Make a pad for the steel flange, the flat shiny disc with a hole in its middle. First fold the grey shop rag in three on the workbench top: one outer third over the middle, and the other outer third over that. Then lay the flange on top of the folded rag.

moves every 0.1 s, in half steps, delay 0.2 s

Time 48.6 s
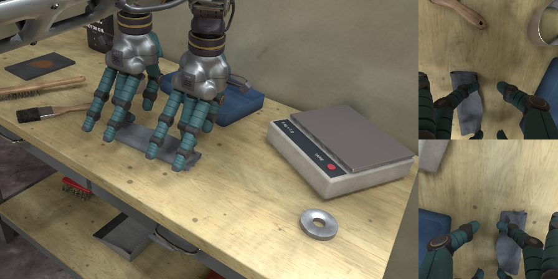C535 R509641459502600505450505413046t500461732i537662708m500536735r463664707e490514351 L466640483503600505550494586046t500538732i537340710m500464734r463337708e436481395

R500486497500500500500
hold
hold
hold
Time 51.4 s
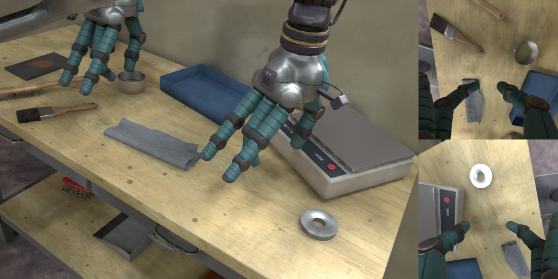C535 R553620416501600502416502445100t500435732i537662708m500563735r463664707e511494317 L450614493502600504550496586046t500538732i537340710m500464734r463337708e425467397

R569498427497526500500 L472466515
R566506431497526500500 L475470513
R553532443498526501500 L478474511
R539560458498524501500 L480476509
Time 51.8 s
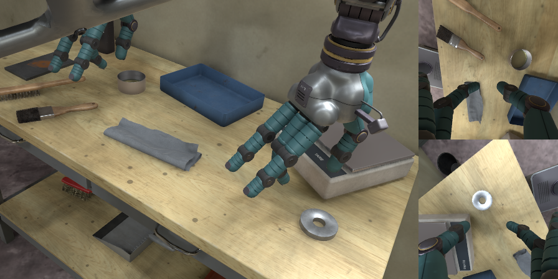C535 R568620401501600501407501463100t500435732i537662708m500563735r463664707e515494308 L444607497502600504550496586046t500538732i537340710m500464734r463337708e421463399

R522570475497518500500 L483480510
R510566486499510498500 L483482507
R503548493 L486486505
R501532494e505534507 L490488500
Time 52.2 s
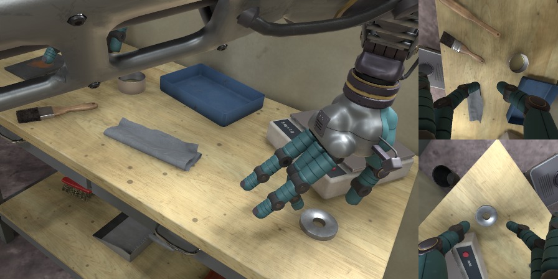C535 R576633393499600500402498478100t500435732i537662708m500563735r463664707e519501306 L440603499502600504550496586046t500538732i537340710m500464734r463337708e418461400

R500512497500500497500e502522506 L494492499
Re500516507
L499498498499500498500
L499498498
